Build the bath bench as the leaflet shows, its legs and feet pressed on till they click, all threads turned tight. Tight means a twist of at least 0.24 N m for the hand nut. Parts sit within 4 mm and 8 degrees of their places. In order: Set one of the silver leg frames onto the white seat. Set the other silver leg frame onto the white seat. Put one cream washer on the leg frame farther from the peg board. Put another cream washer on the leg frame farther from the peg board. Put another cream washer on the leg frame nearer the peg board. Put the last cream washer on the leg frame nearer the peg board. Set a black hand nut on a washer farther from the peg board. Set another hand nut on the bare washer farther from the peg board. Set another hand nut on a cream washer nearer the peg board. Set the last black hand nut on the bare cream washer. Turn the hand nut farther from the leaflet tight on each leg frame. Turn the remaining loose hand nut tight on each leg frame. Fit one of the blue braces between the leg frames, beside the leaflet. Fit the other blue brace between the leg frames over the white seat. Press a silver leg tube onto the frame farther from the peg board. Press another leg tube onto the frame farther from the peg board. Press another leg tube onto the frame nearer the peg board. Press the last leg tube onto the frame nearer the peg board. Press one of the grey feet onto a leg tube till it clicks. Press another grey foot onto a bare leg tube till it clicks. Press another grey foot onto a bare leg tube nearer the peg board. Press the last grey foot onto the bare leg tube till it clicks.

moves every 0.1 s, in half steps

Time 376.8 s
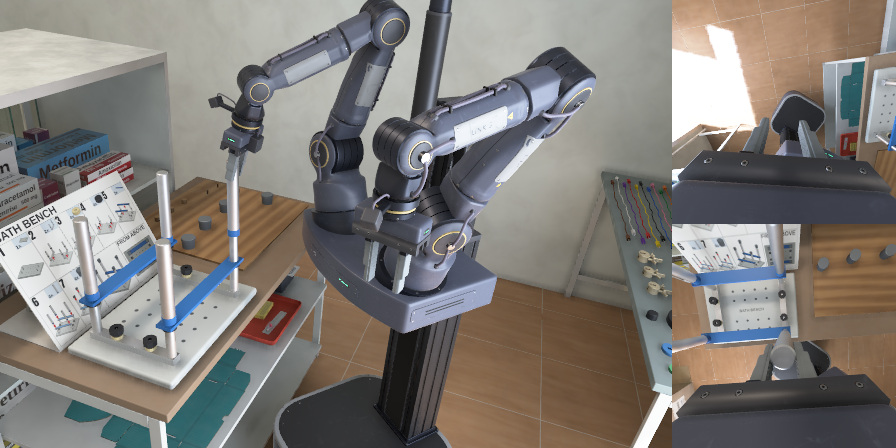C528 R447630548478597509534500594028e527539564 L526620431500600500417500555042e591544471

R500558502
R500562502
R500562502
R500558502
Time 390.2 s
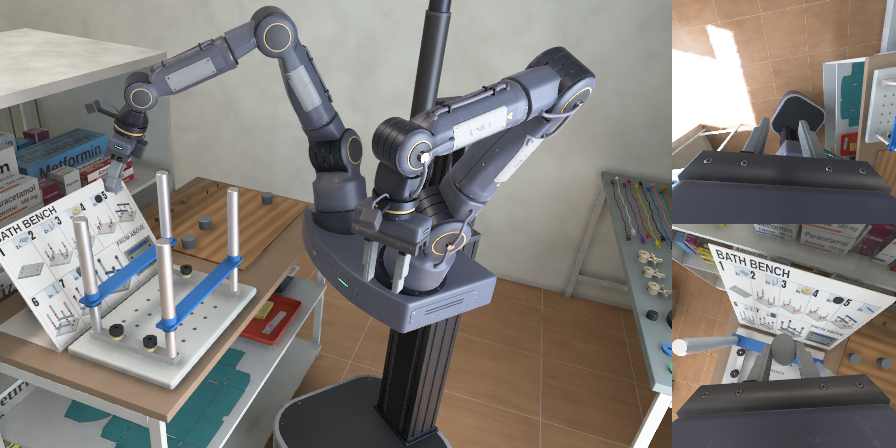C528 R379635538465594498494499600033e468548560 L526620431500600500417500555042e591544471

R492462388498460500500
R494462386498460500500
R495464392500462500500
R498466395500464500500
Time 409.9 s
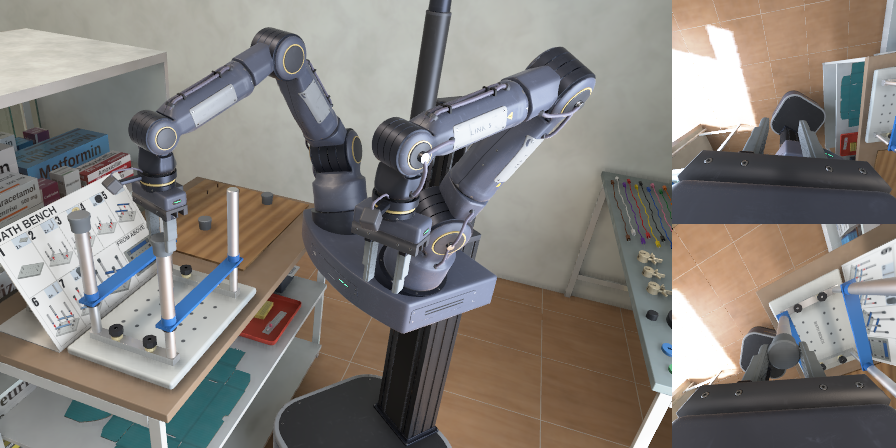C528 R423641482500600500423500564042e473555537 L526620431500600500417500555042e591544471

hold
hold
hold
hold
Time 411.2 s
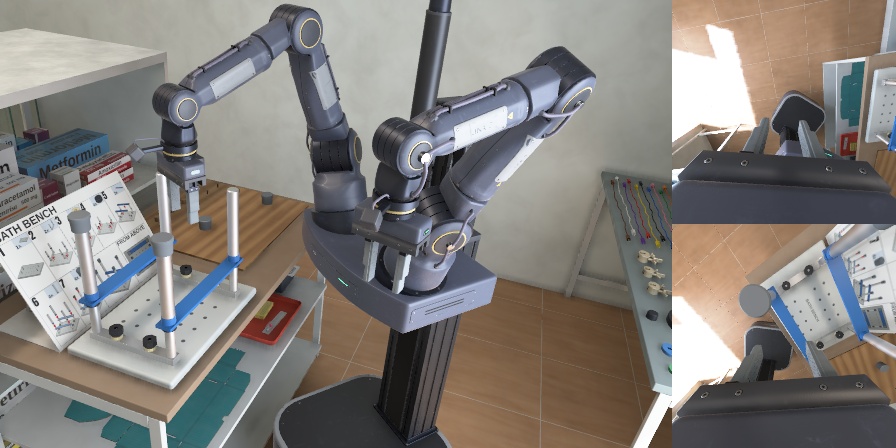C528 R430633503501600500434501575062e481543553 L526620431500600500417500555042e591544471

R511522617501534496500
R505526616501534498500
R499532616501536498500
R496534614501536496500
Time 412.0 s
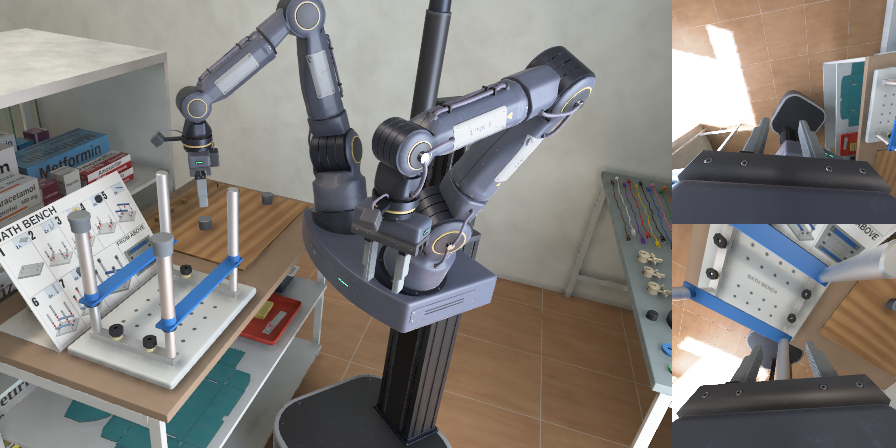C528 R429647549506600499478502598062e481540575 L526620431500600500417500555042e591544471

R479548604501534498500
R479550604501534498500
R478552601501530498500
R477554603501530498500
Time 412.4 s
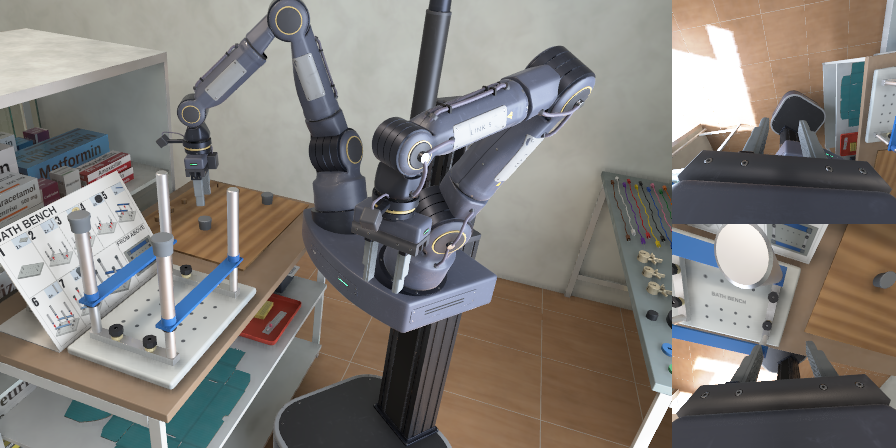C528 R425658570508600498502502600062e473543576 L526620431500600500417500555042e591544471

R478554599501528498500
R476556601500528498500
R476556599500526498500
R478558599501526498500
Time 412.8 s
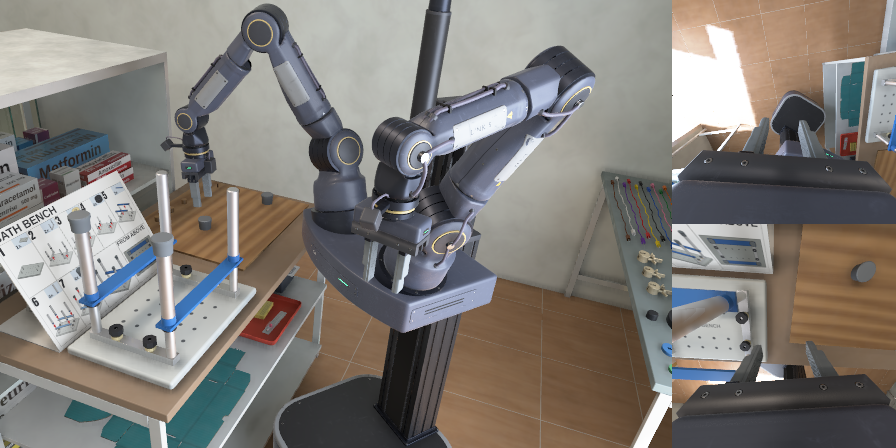C528 R419670591510599496522502597062e460550578 L526620431500600500417500555042e591544471

R479558596502524500500
R479558596500522500500
R479560596500520500500
R479560596502518500500
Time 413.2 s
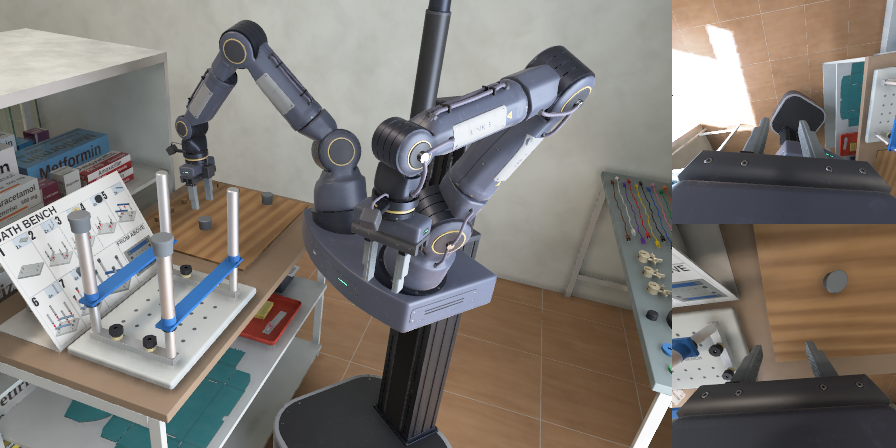C528 R415683611510599495538501593062e447562586 L526620431500600500417500555042e591544471

R481558596502516500500e451570541
R484556591500514500500
R488552583500512500500
R491542570500508500500
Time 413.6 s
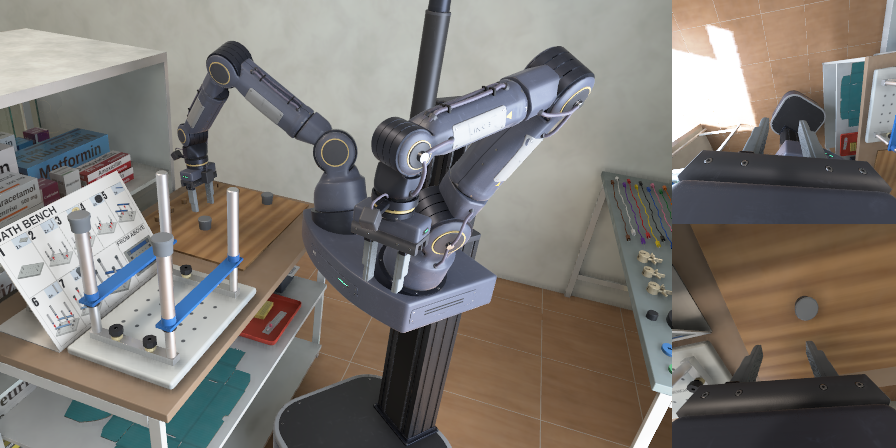C528 R411695630511599494547500588062e438577596 L526620431500600500417500555042e591544471

R493532555500504500500
R495524545
R496516534500502502500
R499512529
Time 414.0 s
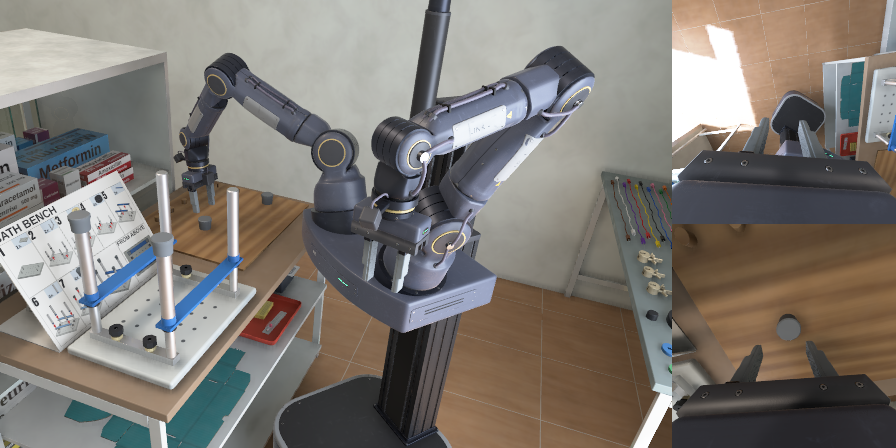C528 R409701640511599493549500587062e436585602 L526620431500600500417500555042e591544471

R501508520
hold
R500500502
hold
hold
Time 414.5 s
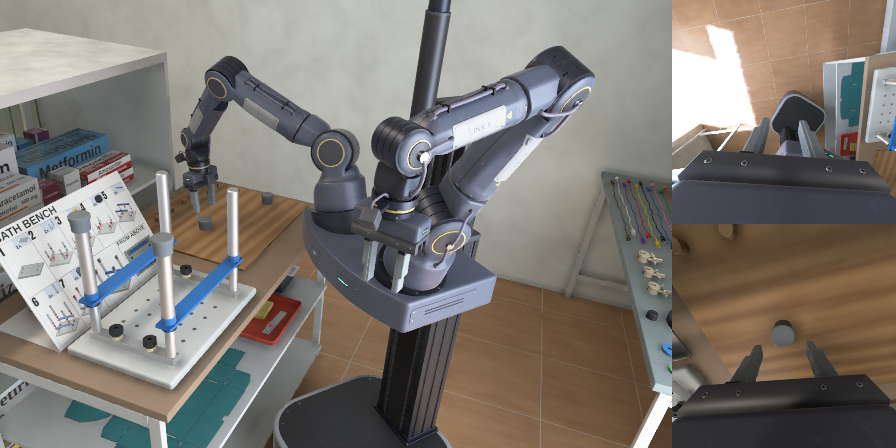C528 R409702642510599494550500587062e436586604 L526620431500600500417500555042e591544471

hold
hold
R503496497
hold
R501498498
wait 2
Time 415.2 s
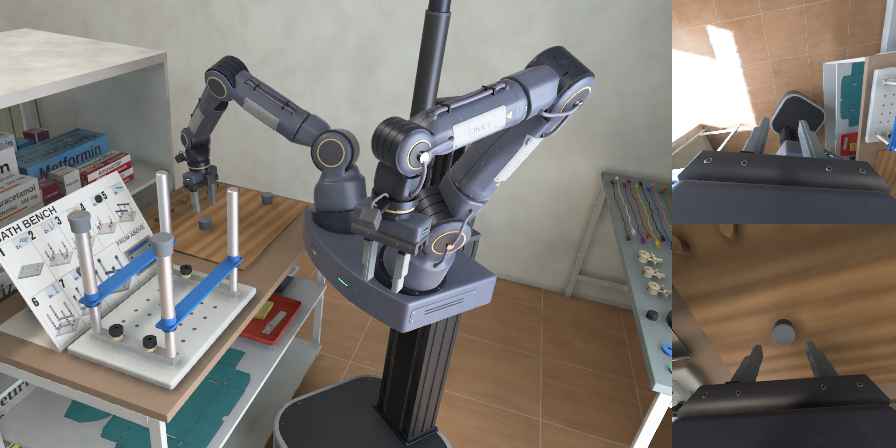C528 R409702642510599494550500587062e436586604 L526620431500600500417500555042e591544471

R500518500
R500538500
R500546500
R500544500
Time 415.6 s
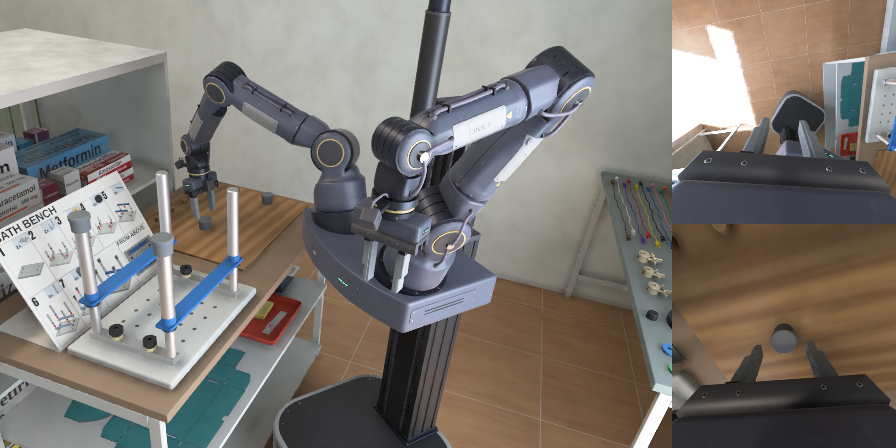C528 R409708642511599493550500587062e434591605 L526620431500600500417500555042e591544471

R500538500
R502534501
R502522500
hold
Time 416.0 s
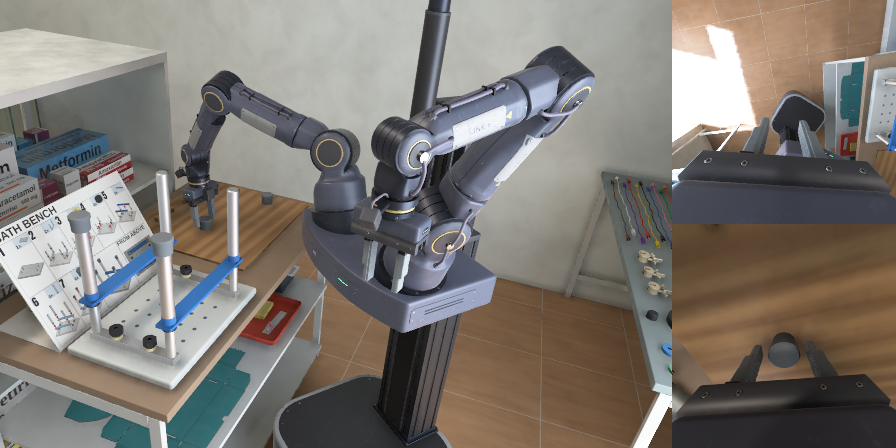C528 R409716642511599494550500587062e432597606 L526620431500600500417500555042e591544471

hold
hold
R502498500500500500468
hold
hold
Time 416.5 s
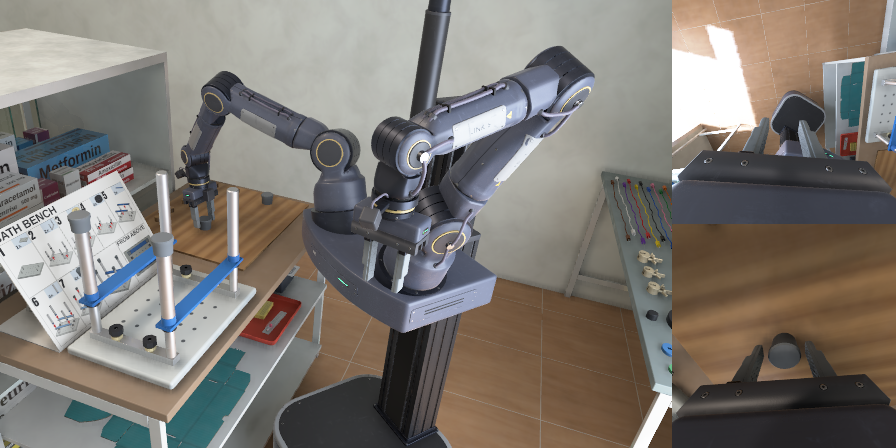C528 R409716642511599494550500587052e432597606 L526620431500600500417500555042e591544471

hold
hold
hold
R502486500
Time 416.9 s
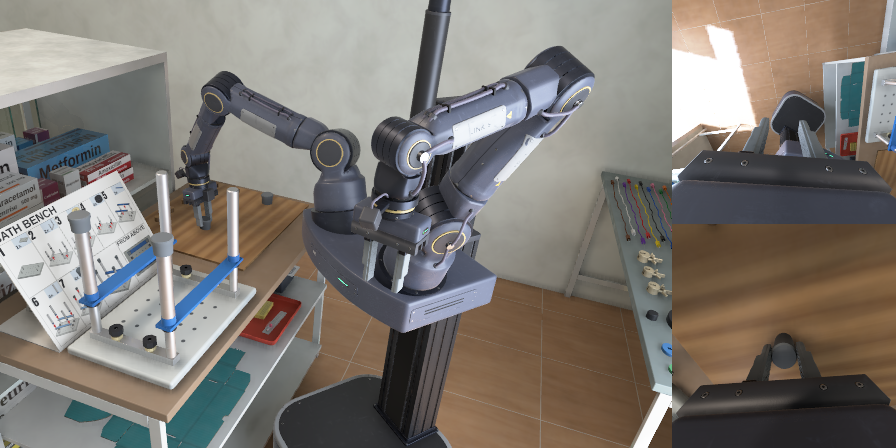C528 R409716642511599494550500587034e432597606 L526620431500600500417500555042e591544471

R502466501
R503446489500498500500
R502434467500492500496
R501424446500486500500
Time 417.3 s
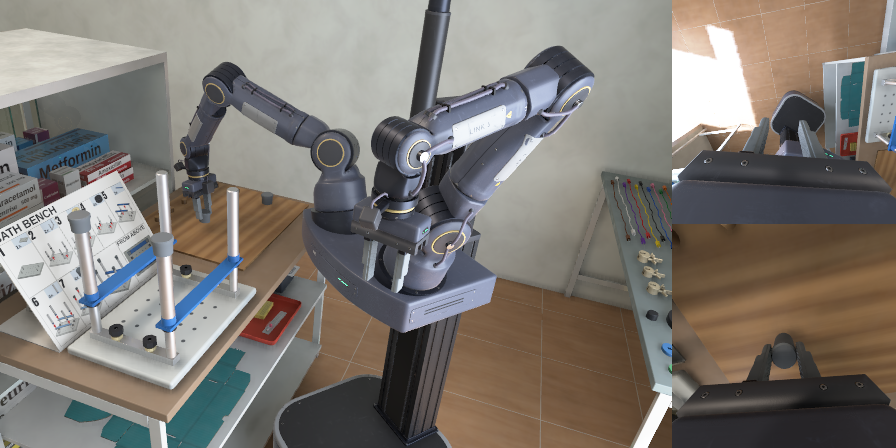C528 R409706639511599494548500588033e434588603 L526620431500600500417500555042e591544471

R498418436500482500500
R496414435500482500500e523428443
R493412434500480500500e529430443
R493410434500480500500
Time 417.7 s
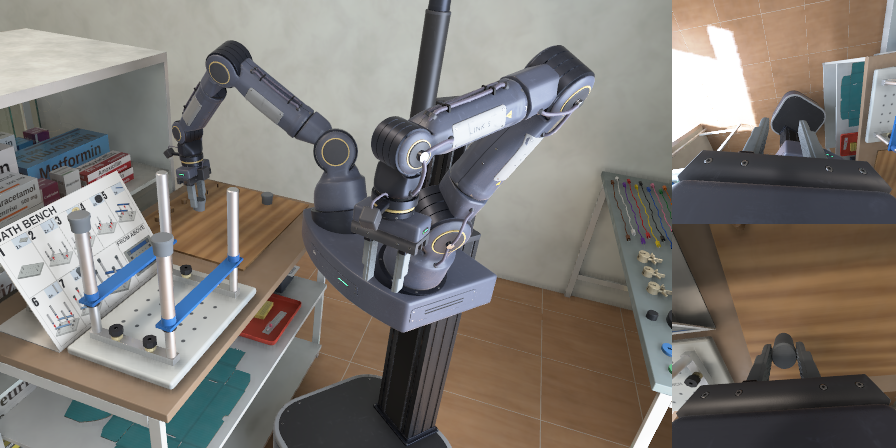C528 R407689626511599496535500593033e440573592 L526620431500600500417500555042e591544471

R494412437500480498500
R492410438500480498500
R490410437500480498500
R490412437500480500500
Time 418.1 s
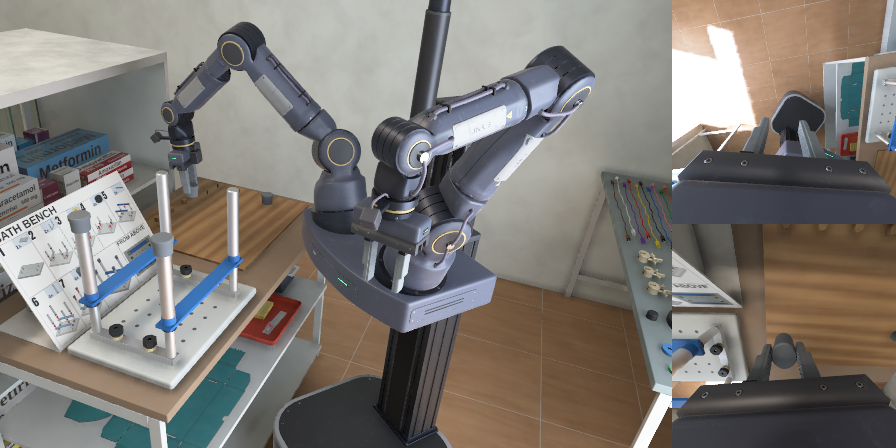C528 R405671613512599497522500598033e449560585 L526620431500600500417500555042e591544471

R490410435500480500500
R491414434500480500500
R491416432500480500500
R490416428500482500500
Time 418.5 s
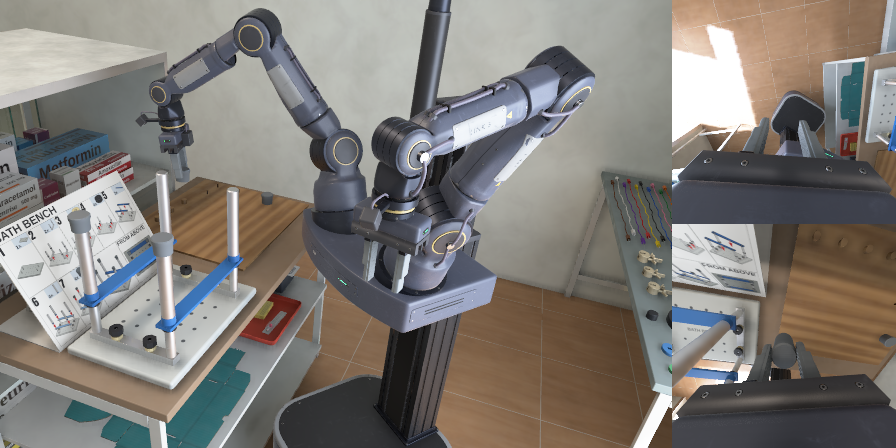C528 R403653599512599499507500600033e459552580 L526620431500600500417500555042e591544471

R492418428500482500500
R491420424500480500500
R494424421500480498500
R494430421500484498500
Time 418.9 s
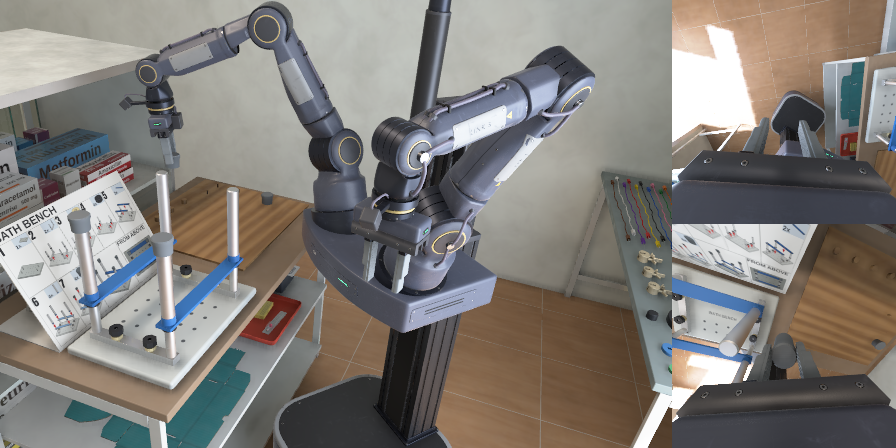C528 R401637583512599501494500600033e465547578 L526620431500600500417500555042e591544471

R497436422498486500500
R498448428498486500500
R500462436500488500500e506498474
R501482454500492500500
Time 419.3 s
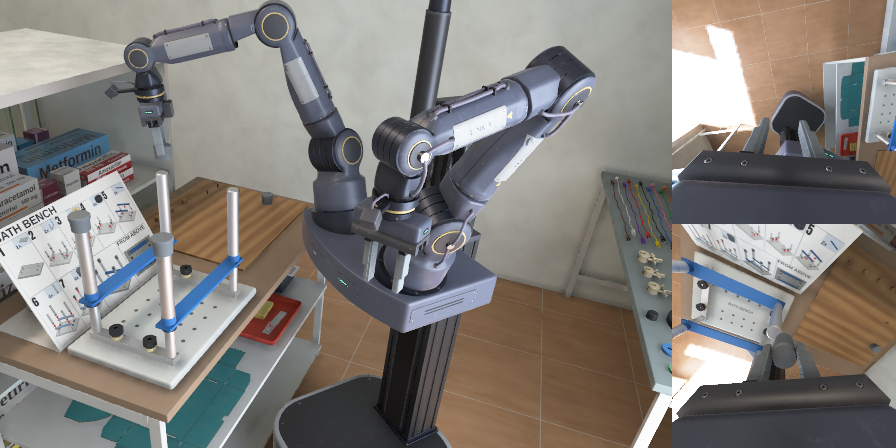C528 R400626568512599502484500599033e468546574 L526620431500600500417500555042e591544471

R502506477
R501518496
R503520503
R503512503
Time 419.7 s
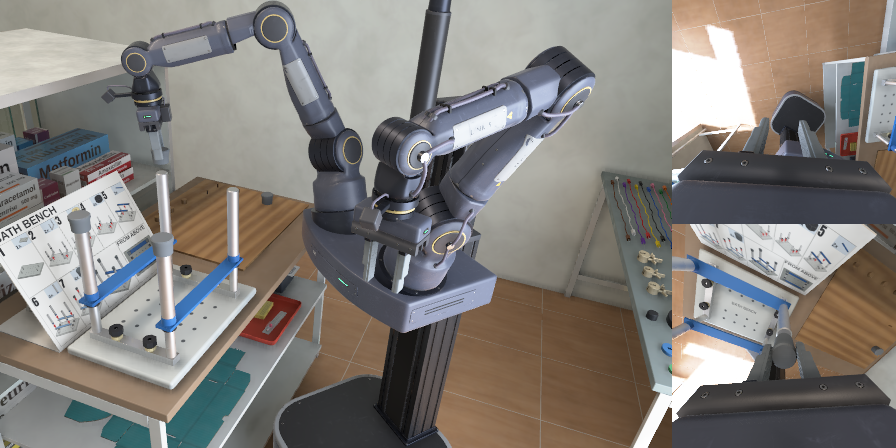C528 R400628565512599502483500598033e467546572 L526620431500600500417500555042e591544471

hold
hold
hold
hold
R500500502
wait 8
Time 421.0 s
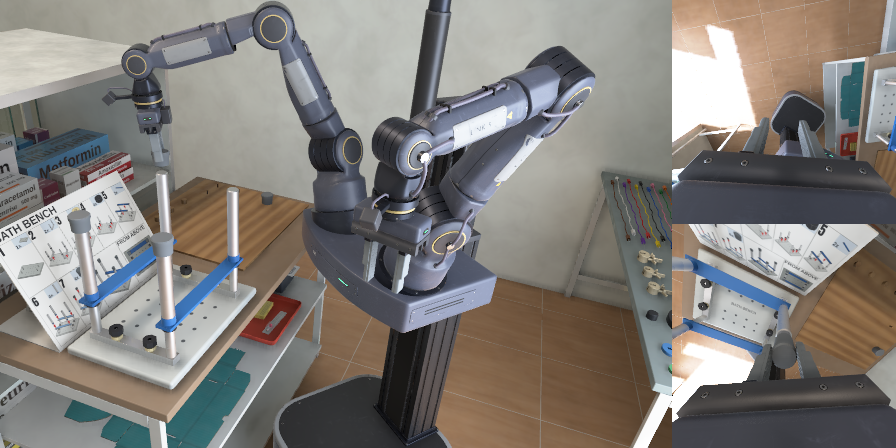C528 R400629565512599502483500598033e467546572 L526620431500600500417500555042e591544471

R502506501
R500514502
R500518502
R500518502
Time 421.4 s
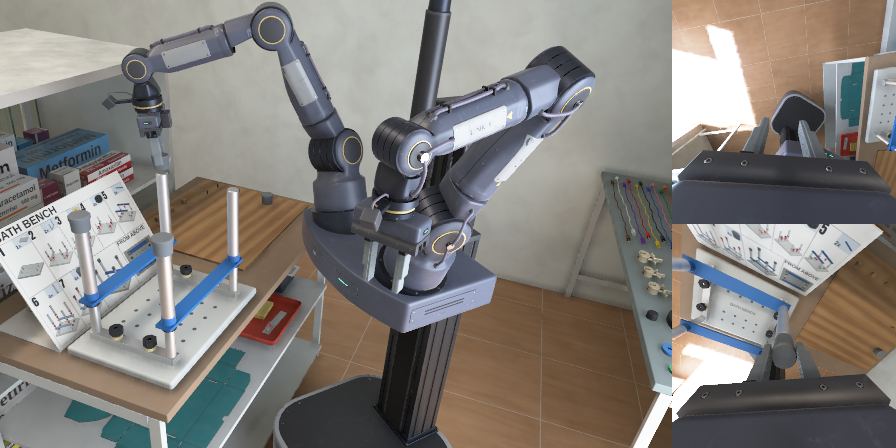C528 R400632565512599502483500598033e466547571 L526620431500600500417500555042e591544471

R502516501
R502514501
R500512502
R500514502
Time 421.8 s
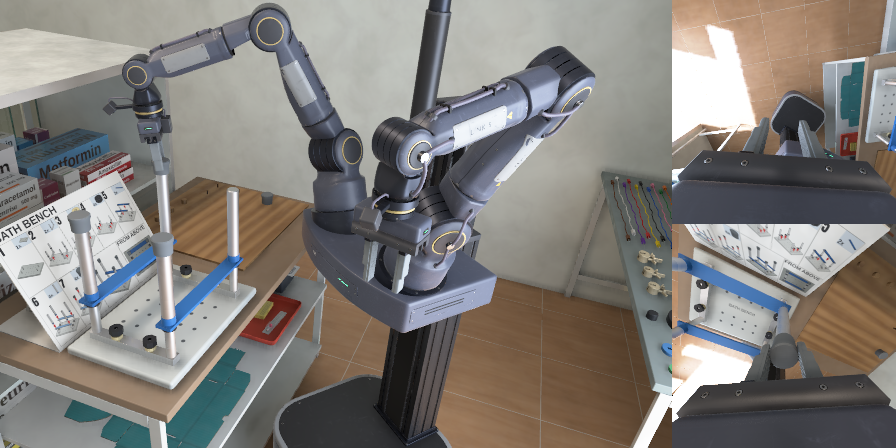C528 R400635565512599502483500598038e465547571 L526620431500600500417500555042e591544471

R502522501
R502534501
R502546501
R500534502
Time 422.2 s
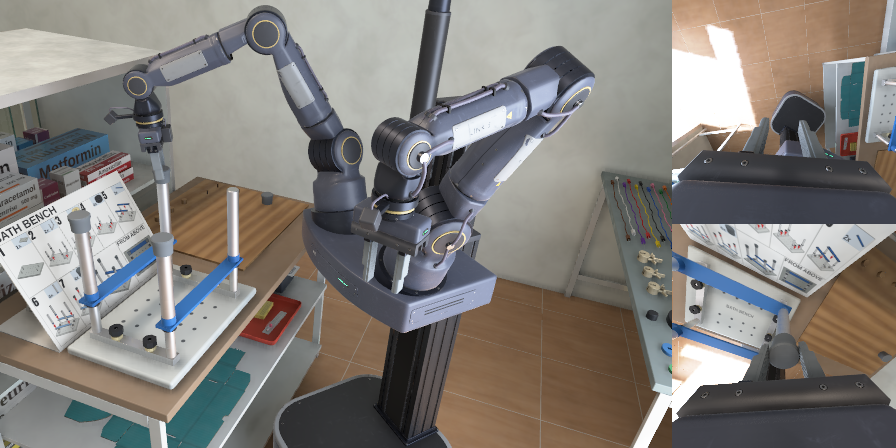C528 R400641565512599502483500598041e463549570 L526620431500600500417500555042e591544471

R502524501
R500530502
R500532502
R500530502
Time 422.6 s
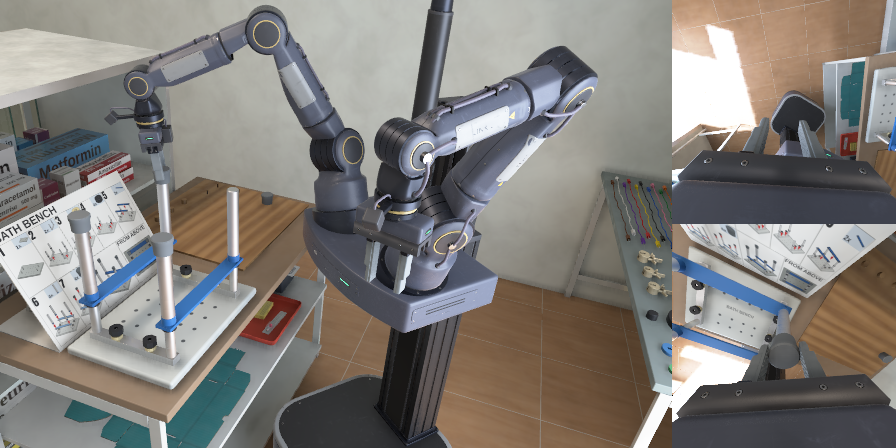C528 R400641565511599502483500598042e463549570 L527620431500600500417500555042e591544471

R500518502
R500506502
R500500502
R500496502
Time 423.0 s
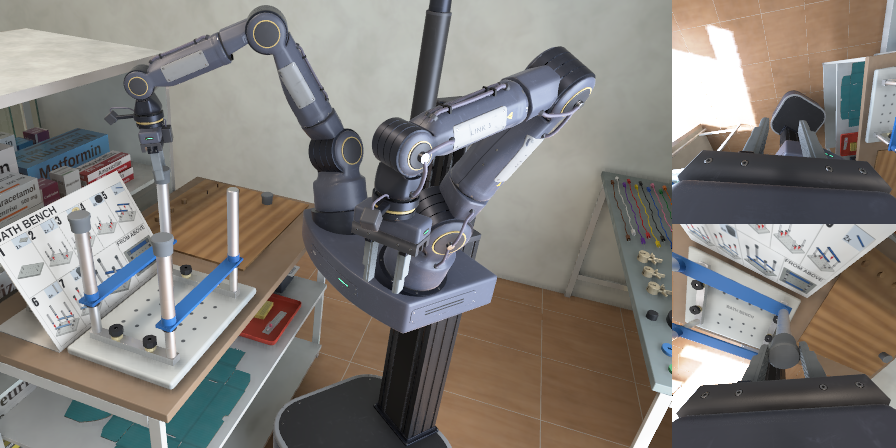C528 R400641565512599502483500598042e463549570 L526620431500600500417500555042e591544471

R500494502
hold
hold
R502498501
hold
R502498501500500500500
hold
R502498501500500500520
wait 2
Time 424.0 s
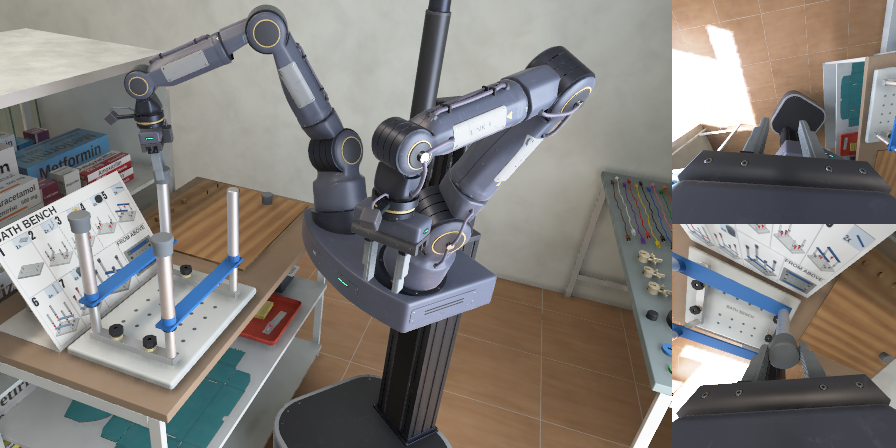C528 R400641565511599502483500598042e464548570 L526620431500600500417500555042e591544471

hold
hold
hold
R500488502
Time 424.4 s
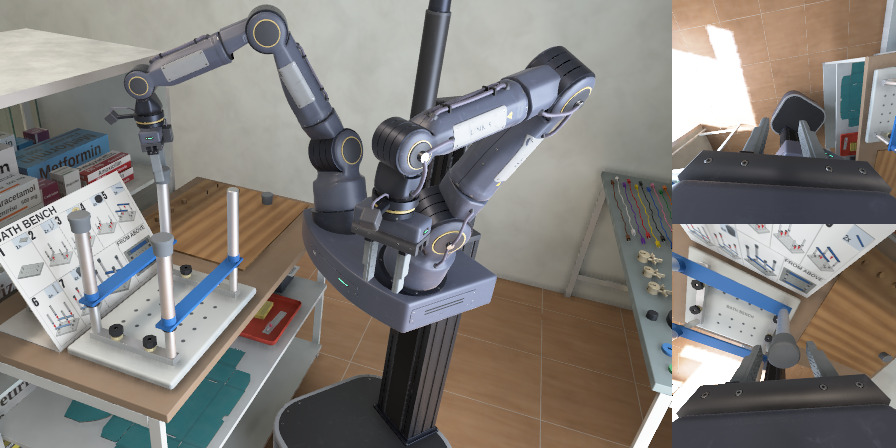C528 R400640565512599502483500598062e464548570 L526620431500600500417500555042e591544471

R500462502
R509442512500502500500
R528444536500506500500
R543460565500508500500
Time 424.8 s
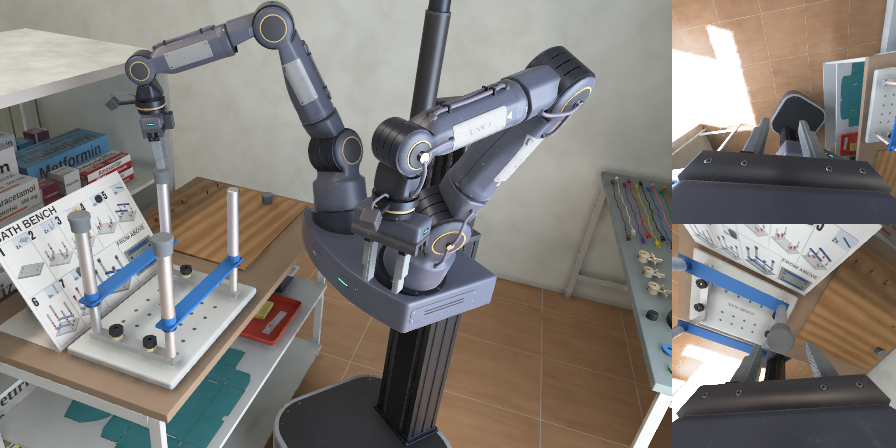C528 R402631568512599502484500599062e468545574 L526620431500600500417500555042e591544471

R553482588500508500500
R553498596500506498500
R553512602501506498500
R549524603502506500500
